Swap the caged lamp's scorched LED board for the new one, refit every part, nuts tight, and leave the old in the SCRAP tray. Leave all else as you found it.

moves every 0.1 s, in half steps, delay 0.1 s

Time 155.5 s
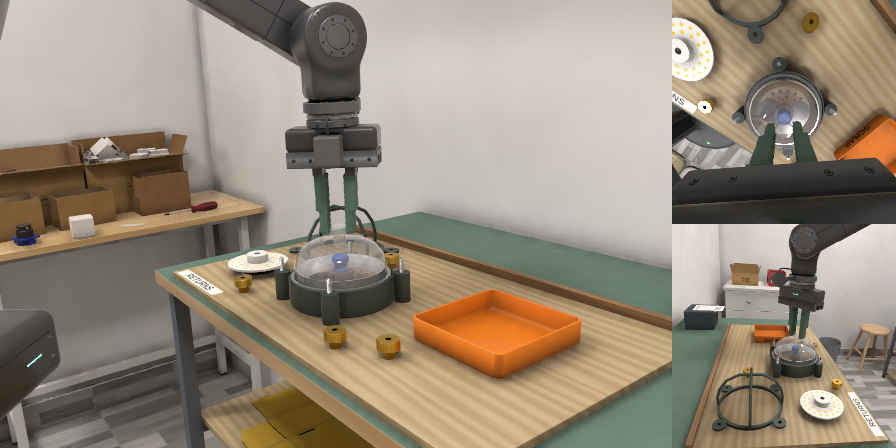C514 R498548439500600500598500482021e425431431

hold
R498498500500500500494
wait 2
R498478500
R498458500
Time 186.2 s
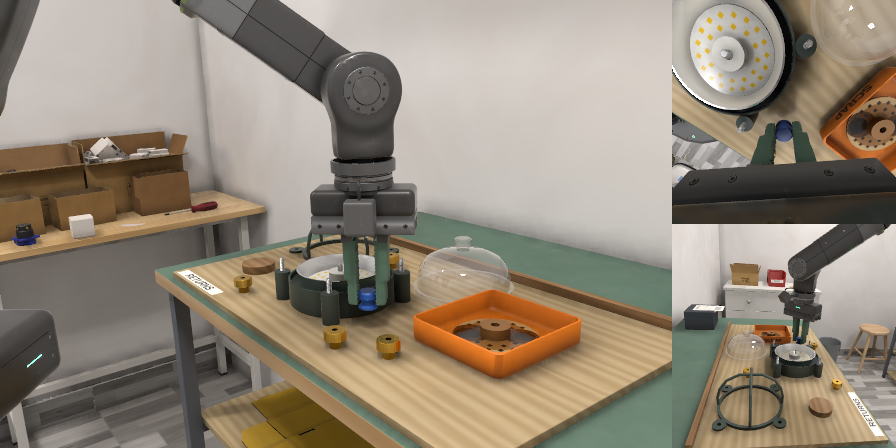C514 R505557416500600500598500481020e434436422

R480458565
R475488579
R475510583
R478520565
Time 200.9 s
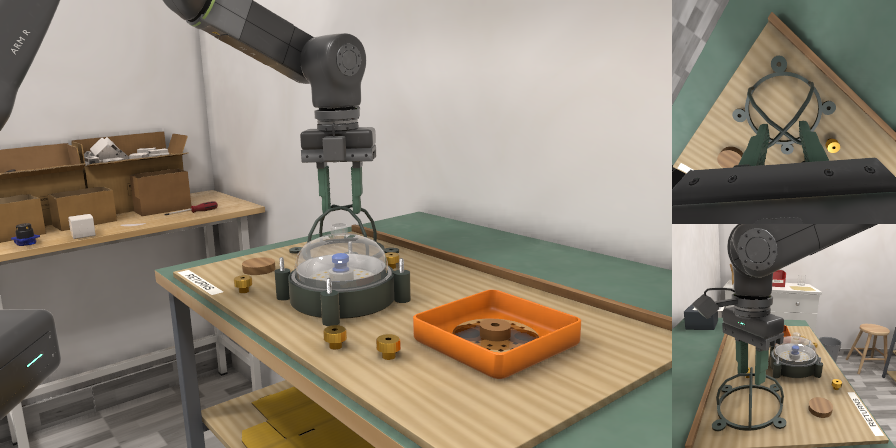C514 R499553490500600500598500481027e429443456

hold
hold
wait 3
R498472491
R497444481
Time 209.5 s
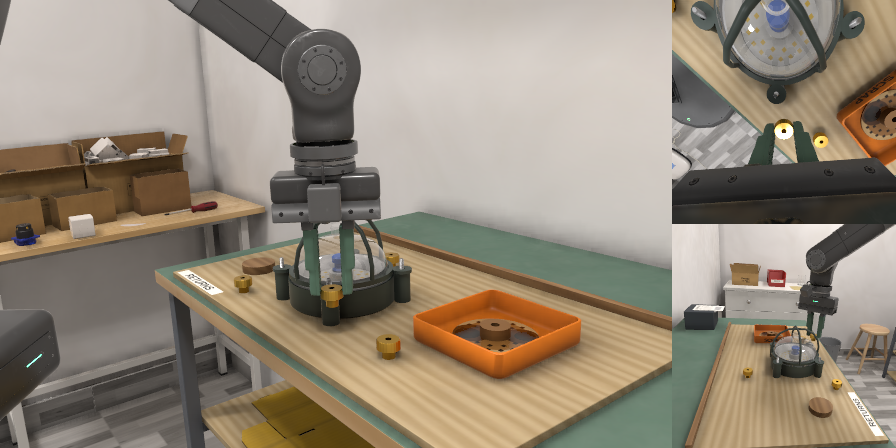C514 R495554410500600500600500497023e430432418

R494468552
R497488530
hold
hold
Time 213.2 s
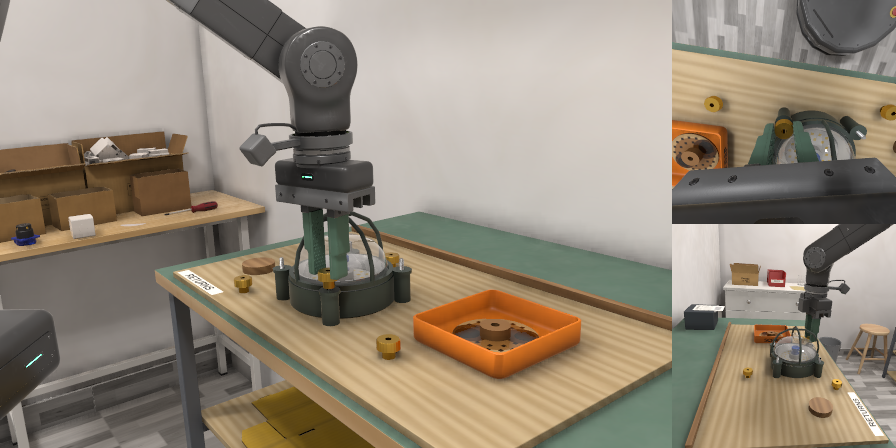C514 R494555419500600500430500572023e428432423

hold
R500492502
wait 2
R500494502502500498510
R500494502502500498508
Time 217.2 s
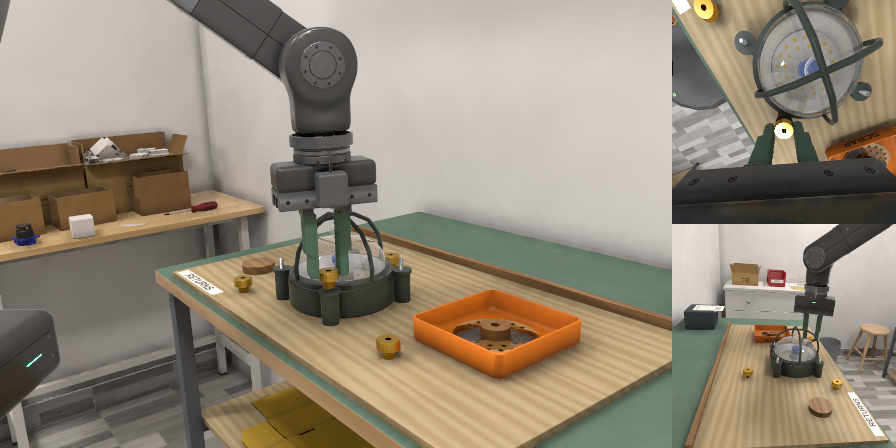C514 R494555419500600500600500507023e428432423

R500498500500616500500
R500498500500616500500
R500498500500618500500
R500498500500618500500
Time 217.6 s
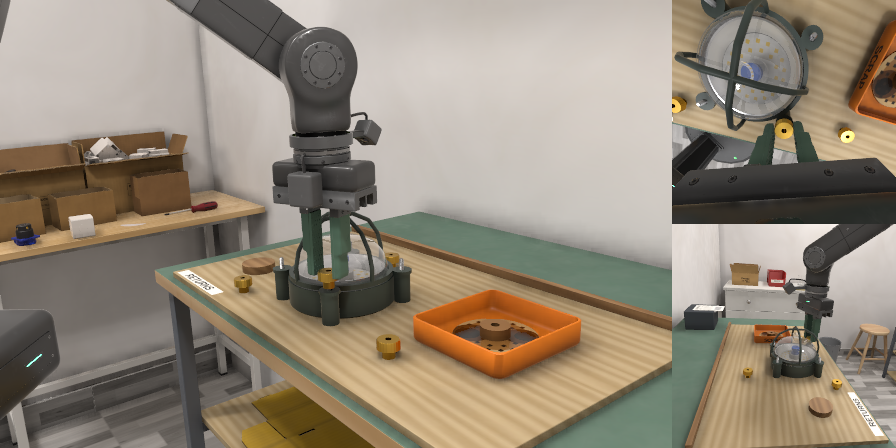C514 R494555419500600500569500427023e428432423

R500498500500616498500
R500498500500616498500
R500498500500618500500
R500498500500618500500
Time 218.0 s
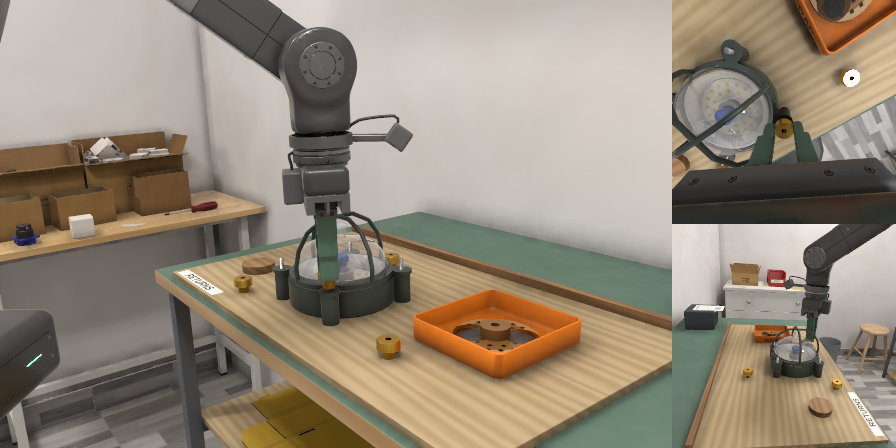C514 R494555420500600500499500400023e428432423

R500498500500618498500
R500498500500618498500
R500498500500616500500
R500498500500616500500
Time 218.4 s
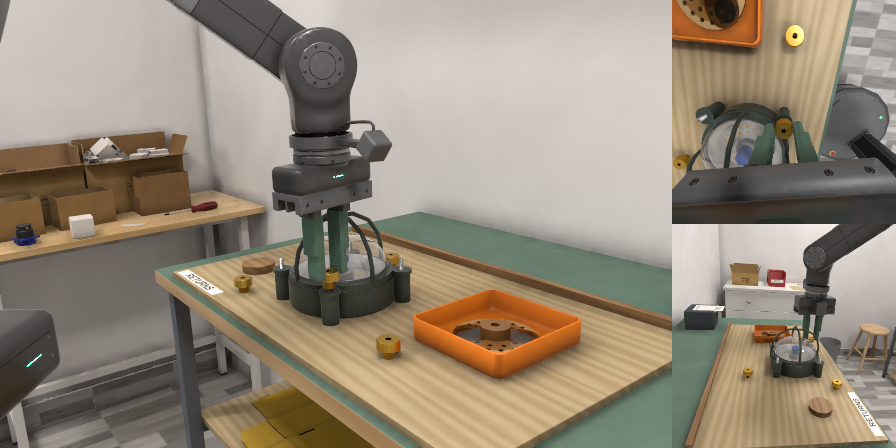C514 R494555420500600500415500447023e428432423

R500498500500618500500
R500498500500618500500
R500498500500616500500
R500498500500616500500
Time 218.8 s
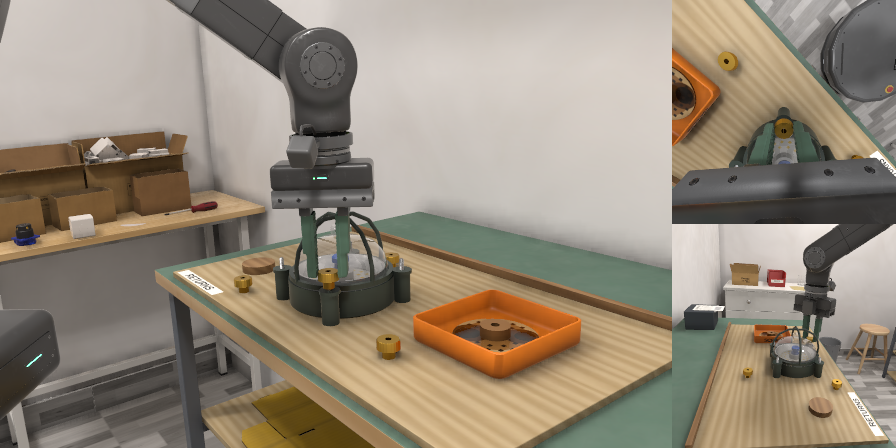C514 R494555420500600500405500532023e428432423

R500498500500590500510
R500498500500544500507
hold
hold
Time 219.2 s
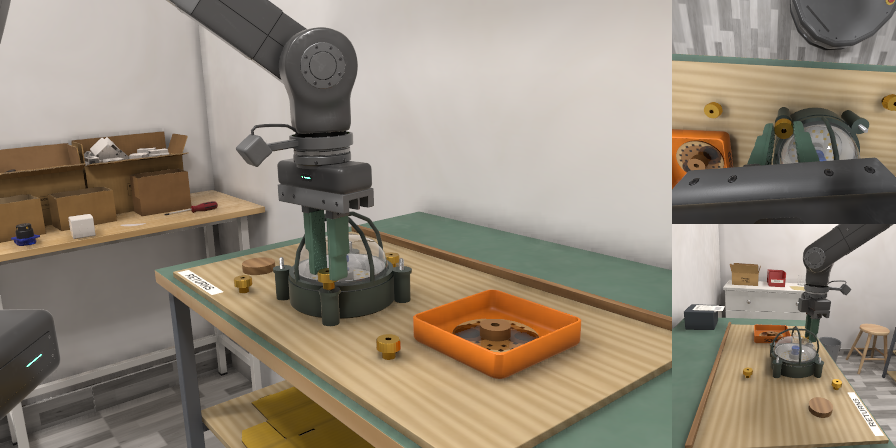C514 R494555420500600500434500575033e428432423

hold
hold
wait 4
R496498499
hold
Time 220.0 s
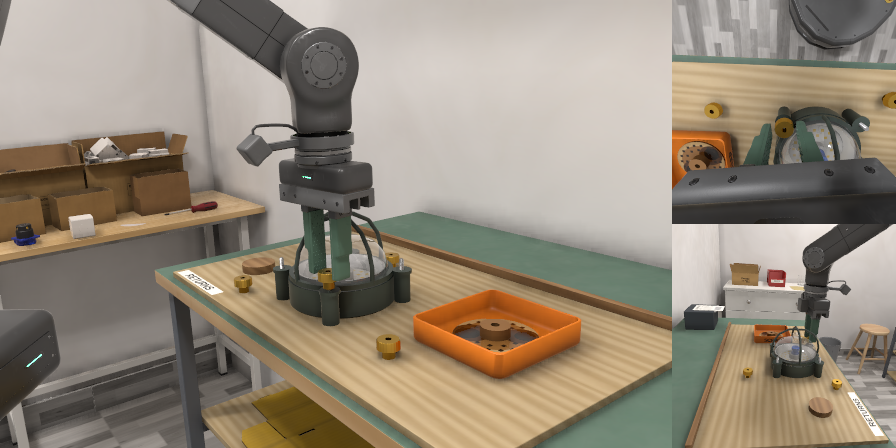C514 R494555420500600500434500575030e428432423

hold
hold
R498492500500452500500
R498484500500402500500
R498482500500386498500
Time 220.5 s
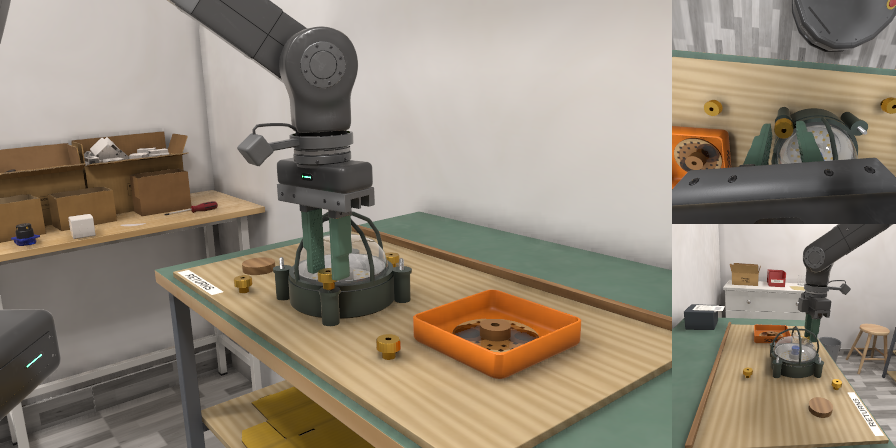C514 R494554420500600500417500556030e427431423

R498488500500384500500
R496494499500382500500
R498498500500384500500
R498498498500384500500
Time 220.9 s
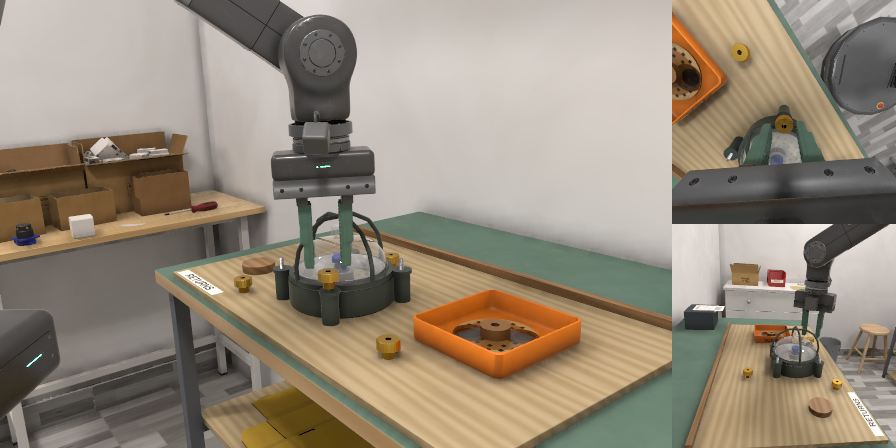C514 R494552420500600500404500472030e426430423

R498500500500382500500
R498500500500382500500
R498498500500384500500
R498498500500384500500
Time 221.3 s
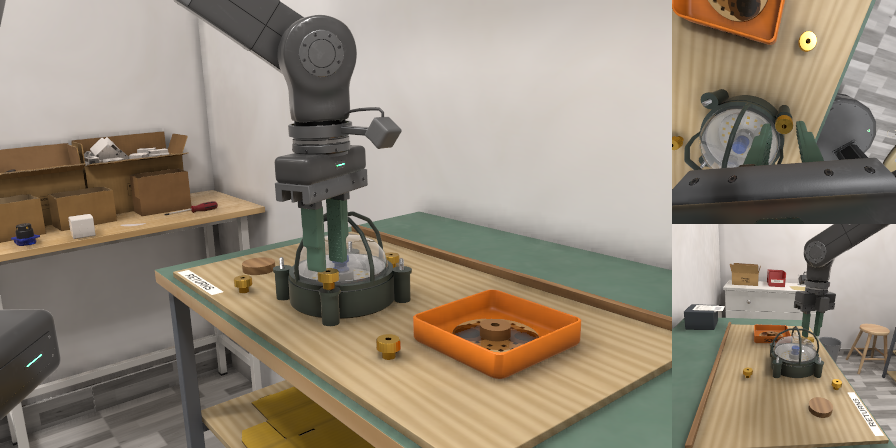C514 R494552420500600500451500413030e426431423

R496498499500384500500
R496498499500384500500
R498498500500384500500
R500498500500382498500
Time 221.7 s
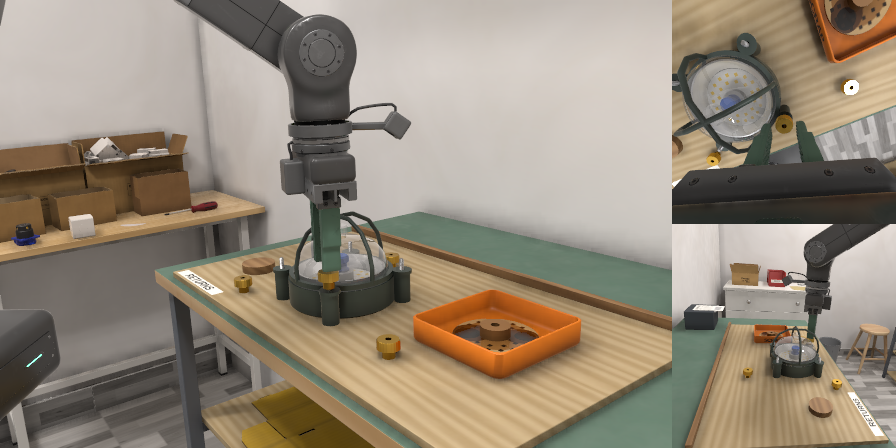C514 R494552420500600500546500411030e426431423

R498500500500382498500
R496502497500384500500
R498506500498384500500
R500512500498384500500
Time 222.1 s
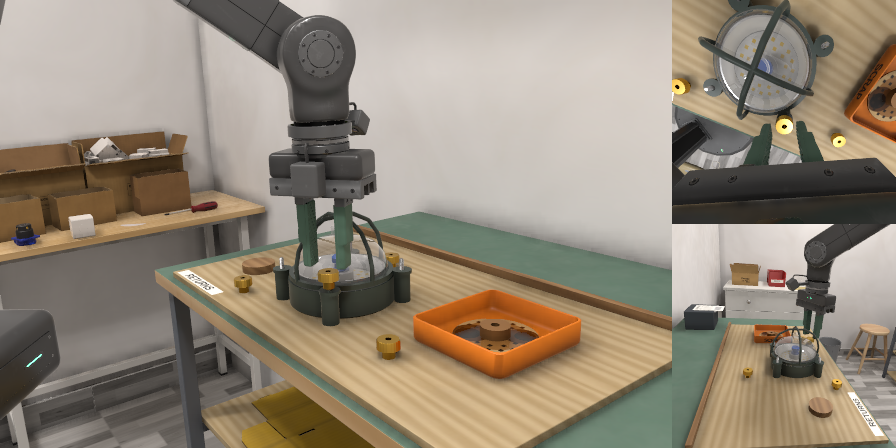C514 R494553419500600500598500479030e427431423

R498514500500392500469
R498508500500432500500
R498502500500476498500
hold
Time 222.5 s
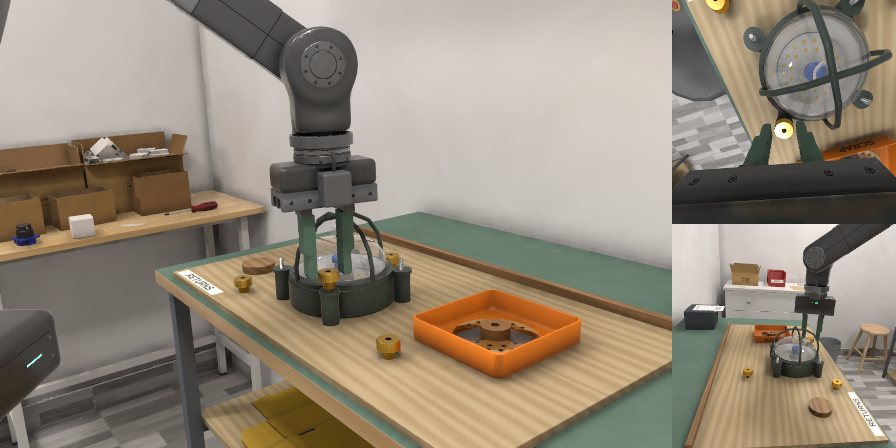C514 R494555419500600500592500540030e428432423

R498498500500500500500
hold
R498498500500508500500
R498498500500550500500
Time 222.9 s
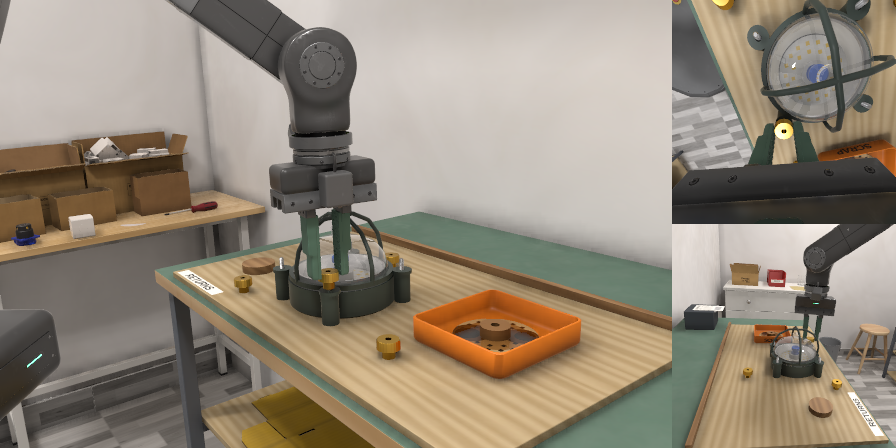C514 R494555420500600500591500541023e428432423

R498498500500592500500
R498498500500612500500
R498498500502616500500
R498498500502618500500
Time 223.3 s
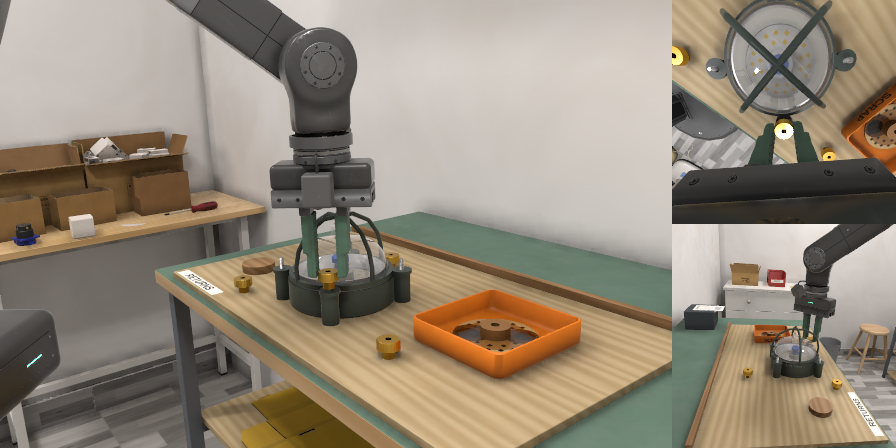C514 R494555420500600500593500464023e428432423

R498498500500618500500
R498498500500616500500
R498498500500616500500
R498498500500616500500
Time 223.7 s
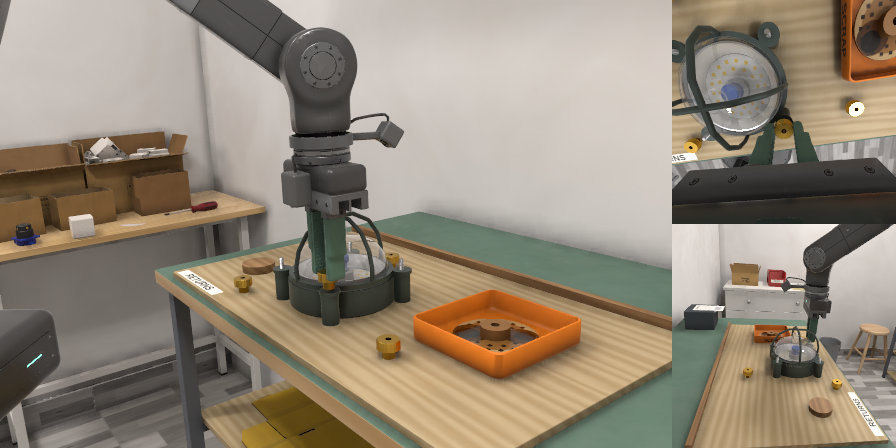C514 R494555419500600500531500405023e428432423

R498498500500618500500
R498498500500618500500
R498498500500616500500
R498498500500616500500
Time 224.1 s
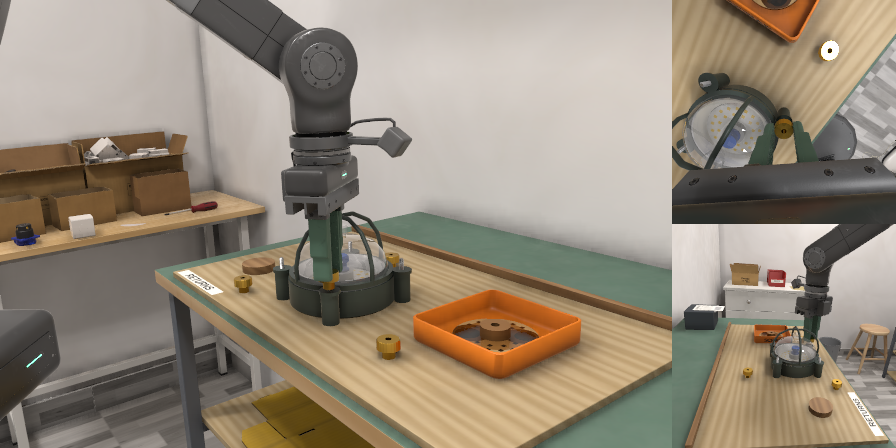C514 R494555419500600500446500416023e428432423

R498498500500618500500
R498498500500618500500
R498498500500618500500
R498498500500616500500
